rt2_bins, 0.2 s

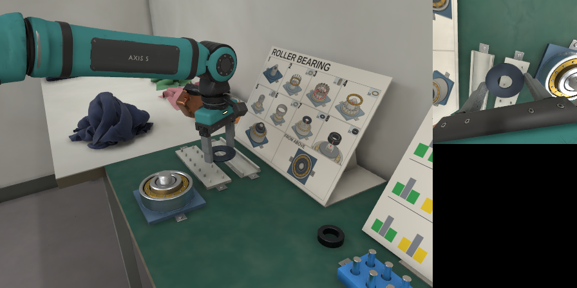R 795 -195 76, 1 0 -100, -100 0 -1, 79. Camera 194 -679 486, 69 57 -45, 61 -79 -6

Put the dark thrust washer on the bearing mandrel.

0 94 138 139 128 128 128 94
